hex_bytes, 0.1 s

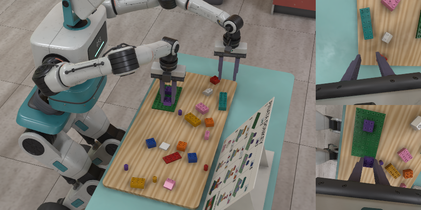R 39 1276 1485, 0 100 0, 98 0 -21, 30. L 292 1272 1630, 0 100 0, -99 0 14, 49. Base. Camera 1348, 0 66 75, 100 0 0

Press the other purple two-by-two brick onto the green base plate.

8A97B082E7FC80C80ED688008008008008008009D1800800800
